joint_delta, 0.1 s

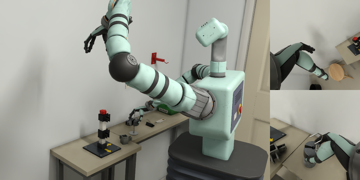R joints 62 71 -94 86 -149 5 -76, 546 -310 83, 9 53 -84, 98 -18 -1, 50, tips 14 8 105, 18 70 105, 3 71 106. L joints 112 78 -54 99 137 -125 93, 450 243 595, 0 0 -100, -100 0 0, 81, tips 13 10 103, 18 -89 104, 3 -89 105. Torso joints 287. Base. Camera -241 1282 826, 43 -85 -29, -88 -46 6

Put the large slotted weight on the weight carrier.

R475486519481493495495485t503531493i499480497m500487498 L500501500501500500500500 B500500500
